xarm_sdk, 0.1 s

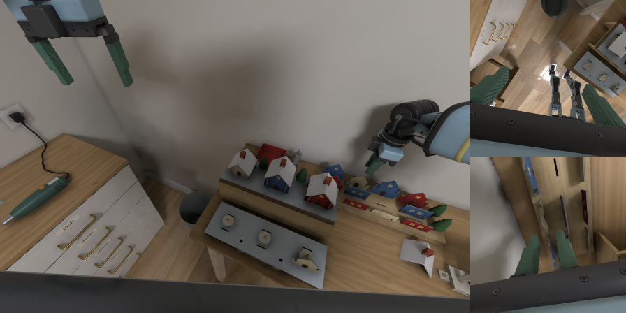R 555 -429 938, 0 0 -100, -92 38 0, 24. L 471 286 1261, 0 0 -100, 0 -100 0, 110. Base. Camera 130 4 1415, 69 3 -72, 5 -100 0
right.set_servo_cartesian([555.4, -428.6, 937.8, -179.8, 0.0, -112.6])
right.set_gripper_position(187)
left.set_servo_cartesian([471.4, 286.5, 1260.7, 179.9, -0.3, 0.0])
left.set_gripper_position(850)
base.move(0.0, 0.0, 0.0)

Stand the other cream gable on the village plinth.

right.set_servo_cartesian([559.6, -432.3, 929.8, -179.4, 0.0, -112.7])
left.set_servo_cartesian([470.9, 286.5, 1260.6, 179.9, -0.3, 0.0])
base.move(-0.1, 0.0, 0.0)
